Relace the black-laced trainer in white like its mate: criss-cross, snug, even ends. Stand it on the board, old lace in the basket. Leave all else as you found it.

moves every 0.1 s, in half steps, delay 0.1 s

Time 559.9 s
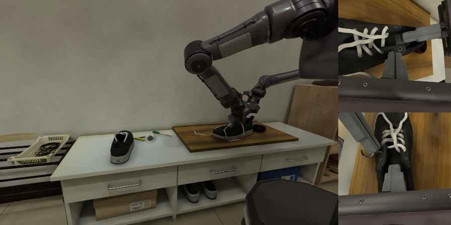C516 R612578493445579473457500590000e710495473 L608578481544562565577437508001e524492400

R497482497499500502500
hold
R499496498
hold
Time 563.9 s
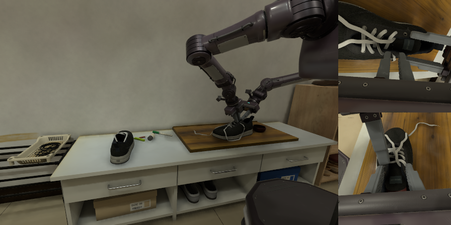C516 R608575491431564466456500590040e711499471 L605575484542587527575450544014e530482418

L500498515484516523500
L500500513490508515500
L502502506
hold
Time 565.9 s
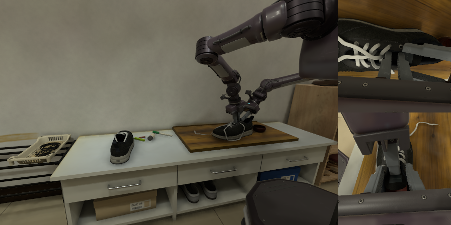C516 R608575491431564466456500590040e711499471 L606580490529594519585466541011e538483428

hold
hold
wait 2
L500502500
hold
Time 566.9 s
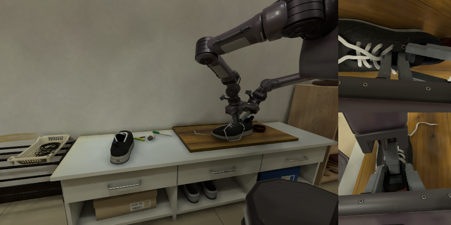C516 R608575491431564466456500590040e711499471 L606580490529594519585466541011e539483428

L509496504
L507494502
L500490500
L495484497
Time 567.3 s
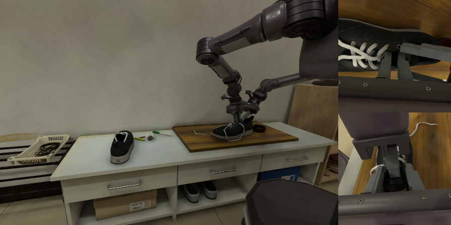C516 R608575491431564466456500590040e711499471 L608579490529594519585466541011e539483429

L488486493
L485490490
L488496493
L497498497
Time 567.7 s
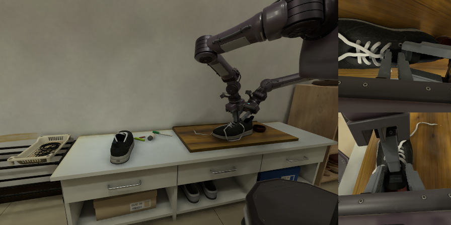C516 R608575491431564466456500590040e711499471 L605577489529594520585466541011e537482427

hold
hold
L502506499501500502500
L502512501502500501500
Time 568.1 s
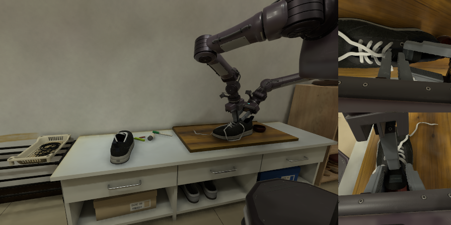C516 R608575491431564466456500590040e711499471 L605577489528594520585466541011e537482427

L504514501
L506512500502498499500
L506510500
L504510499501500502500
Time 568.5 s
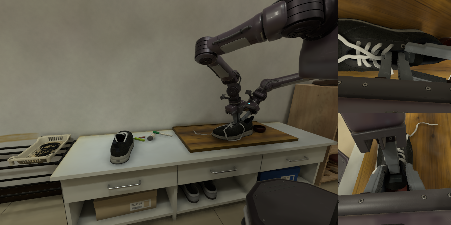C516 R608575491431564466456500590040e711499471 L606580489528594521585466541011e538484428

L502506499
hold
hold
L499500498500500500489
hold
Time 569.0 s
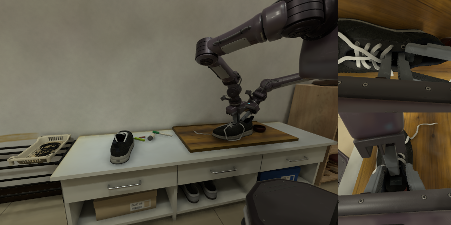C516 R608575491431564466456500590040e711499471 L606581489527594521585466541011e539484428

hold
hold
L502498499
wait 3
L500496500509496504500
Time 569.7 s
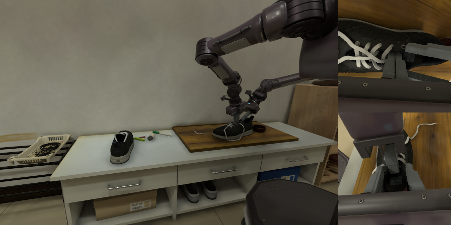C516 R608575491431564466456500590040e711499471 L607581489527594521585466541000e539484428

L498492499517494508500
L495492497519492509500
L498492499521492508500
L496492501522492510500
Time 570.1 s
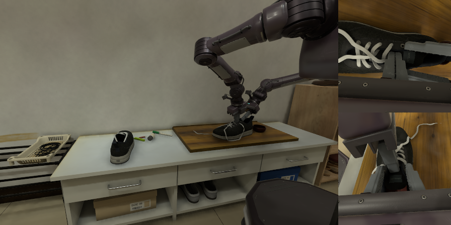C516 R608575491431564466456500590040e711499471 L606580489521592533585466541000e536484425

L497492503520492511500e497502497
L495494504519492509500
L495494506519492509500
L497496503512494505500
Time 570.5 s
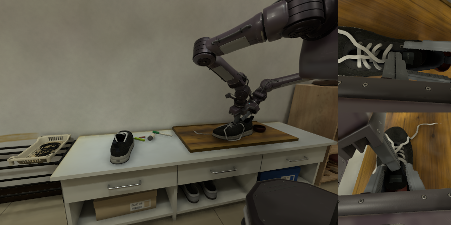C516 R608575491431564466456500590040e711499471 L605579490512587548585466541000e535485424

hold
hold
hold
hold
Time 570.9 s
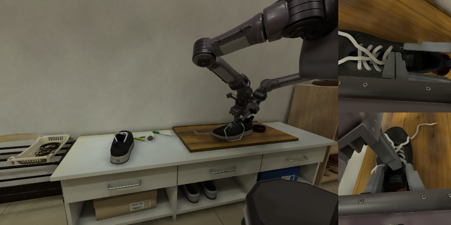C516 R608575491431564466456500590040e711499471 L605578491510585551585466541000e535486423

hold
hold
L496492501505498503500
L488484503507496504500
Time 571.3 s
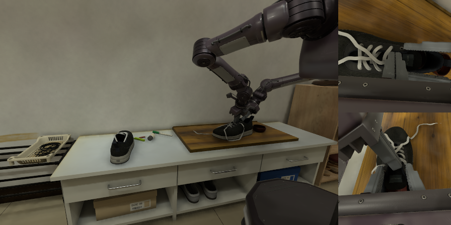C516 R608575491431564466456500590040e711499471 L605578491510585552585466541000e535485423

L478480504504484499500
L466478506500472492500
L458478506496462487500e488494487
L455476503494458485500
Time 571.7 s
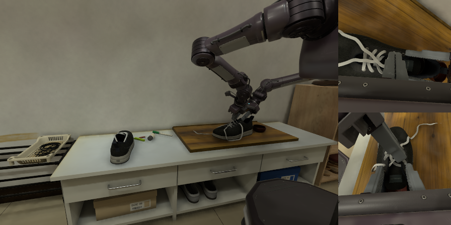C516 R608575491431564466456500590040e711499471 L599574492504584554576463553000e532484420

L451472496499456490500
L444470487505454494500
L439466478511452501500
L439462470517452508500
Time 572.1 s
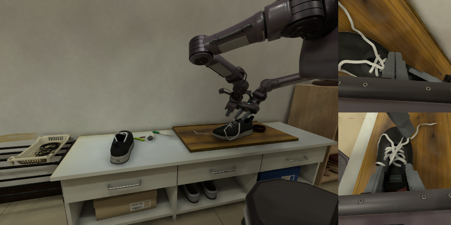C516 R608575491431564466456500590040e711499471 L587568490491584554551457575000e529484415

L440462466517452509500
L437460464515452510500e506524500
L433458463513462509500e503516495
L429454465510474507500e489500482
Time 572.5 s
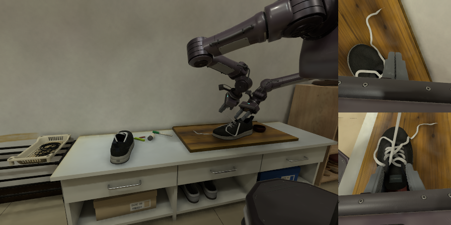C516 R608575491431564466456500590040e711499471 L573559483466575556526450583001e528488412

L425454464506480507500e477466484
L424452462504484505500e473430485
L424452462504486505500e469420474
L424452460502488508500e470428461
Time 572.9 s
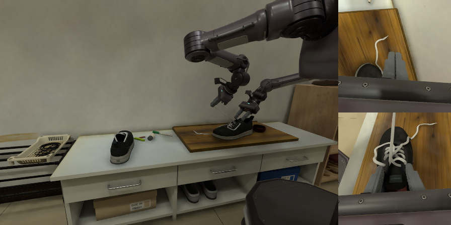C516 R608575491431564466456500590040e711499471 L557549475456571555516446583000e522475407

L424452460502488508500e475436449
Re497508497 L427452463504486505500e476450434
L434456467503488503500e481474427
L444464473501492504500e486490423
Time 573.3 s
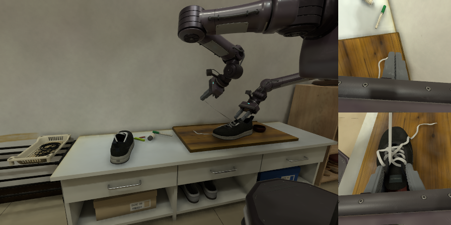C516 R608575491431564466456500590040e711500471 L540538466448567552511444582000e517465392

Re498504499 L455470480e491492428
L467478487
L482486495
hold
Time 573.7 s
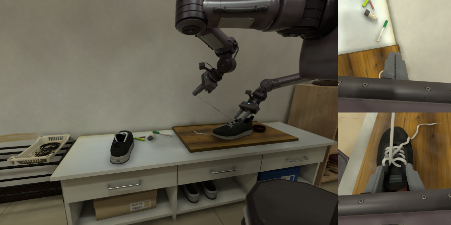C516 R608575491431564466456500590040e711500471 L531532463446567551509444582000e515464379

hold
hold
hold
hold
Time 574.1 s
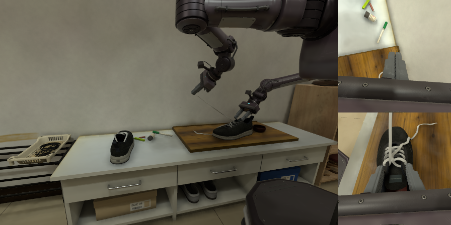C516 R608575491431564466456500590040e711500471 L531532463446567551509444582000e515464379

hold
hold
hold
hold
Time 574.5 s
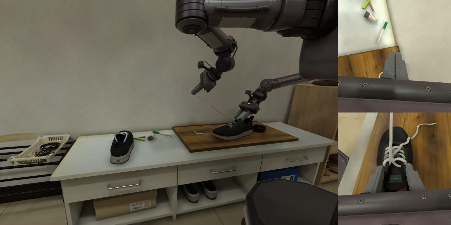C516 R608575491431564466456500590040e711500471 L531532463446567551509444582000e515464379

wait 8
L497496497
L493492496
L493494498
hold
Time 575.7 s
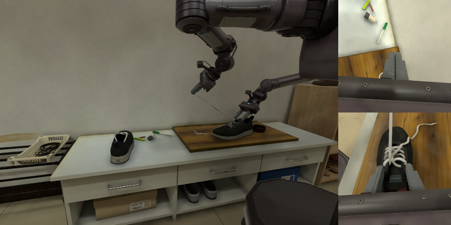C516 R608575491431564466456500590040e711500471 L530532462446567551509444582000e515464377

hold
hold
L499496496
L497494497
L497496497
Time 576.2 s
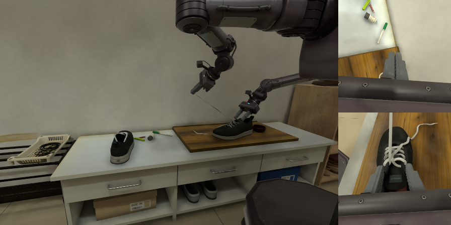C516 R608575491431564466456500590040e711500471 L530531462446567551509444582000e515464376

hold
hold
hold
L503532466504492486500
L506566436510486470500
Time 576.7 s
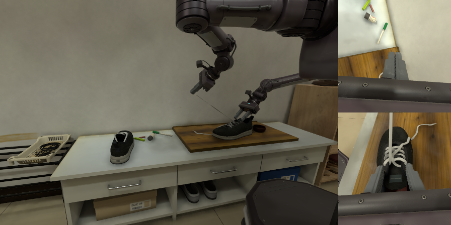C516 R608575491431563466456500590040e711500471 L530532462447567552508443582000e516464371

L509578422512486463500
L510576426513486465500
L512572436511488468500e535488413
L514570448508494471500e524490447
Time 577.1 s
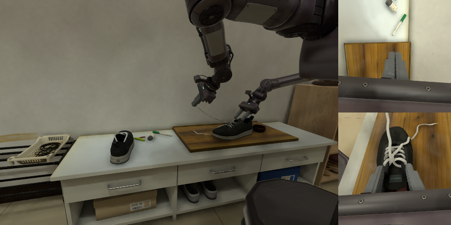C516 R608575491431564466456500590040e711500471 L531550445460576551483439577001e523464345

L514558471497518488500
R502504499 L515544494484544509500
R502492499 L518540511480556516500
R505476503502502499460 L520540517478558517500
